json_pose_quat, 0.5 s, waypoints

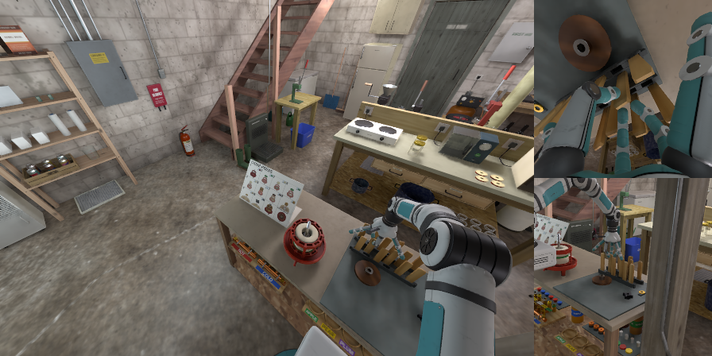R 710 138 145, 0 0 -100, 100 10 0, 25, tips 0 -20 146, 112 -36 129, 12 16 147, -12 16 146, -113 -37 129. Base. Camera 8 243 954, 57 49 -66, 65 -76 0
{"arm": {"position": [0.710, 0.138, 0.145], "rotation": [0.001, -0.672, -0.740, 0.001], "gripper": 0.025, "thumb": [0.000, -0.020, 0.146], "index": [0.112, -0.036, 0.129], "middle": [0.012, 0.016, 0.147], "ring": [-0.012, 0.016, 0.146], "little": [-0.113, -0.037, 0.129]}, "base": [0.000, 0.000, 0.000]}

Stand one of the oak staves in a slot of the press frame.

{"arm": {"position": [0.709, 0.138, 0.142], "rotation": [0.001, -0.672, -0.740, 0.000], "gripper": 0.009, "thumb": [0.000, -0.013, 0.146], "index": [0.113, -0.036, 0.129], "middle": [0.007, 0.009, 0.147], "ring": [-0.007, 0.009, 0.147]}}
